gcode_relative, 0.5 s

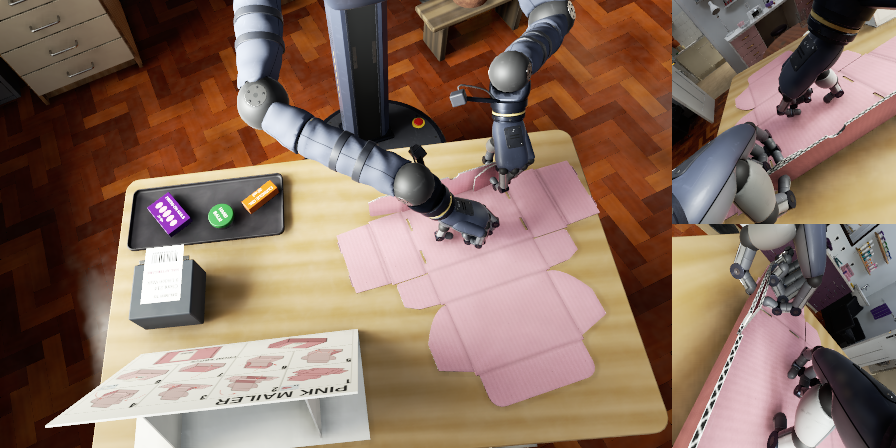R 639 -4 -1, 18 -3 -98, 25 97 1, 30, tips 14 16 107, 16 78 107, 6 44 74, -10 40 66, -21 39 59. L 545 89 27, -2 -15 -99, -100 4 1, 5, tips 16 -32 106, 19 -59 104, 6 -46 63, -11 -44 56, -22 -42 50. Camera 1003 -280 943, -45 4 -89, 28 95 -10

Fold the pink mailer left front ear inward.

T1 G91 G1 X0.0 Y-0.4 Z0.0 A0.0 B0.0 C0.0 S31.8
T2 G91 G1 X5.1 Y4.1 Z2.3 A0.0 B0.0 C0.0 S9.4
T2 M100 (thumb) -0.7 7.5 3.9
T2 M100 (index) -1.2 -4.7 3.1
T2 M100 (middle) -0.7 0.3 8.6
T2 M100 (ring) 0.0 3.1 9.5
T2 M100 (little) 0.3 2.2 5.5
